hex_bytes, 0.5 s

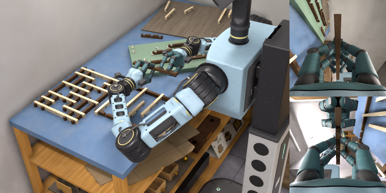R 32 946 1441, -58 -1 -82, 1 100 -2, 7, tips 19 -11 130, 19 13 131, -19 12 131, -19 -11 131. L -36 949 1468, 56 0 83, -1 -100 1, 4, tips 19 10 130, 19 -10 130, -19 -11 131, -19 11 130. Base. Camera 1911, -3 60 80, 100 6 0

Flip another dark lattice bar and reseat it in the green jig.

800800800800800800FFF8008187F58007E07EA8007DC7EC8008237EB800800800800800800DA78008F28428006C48728006B387780094D87A800800800
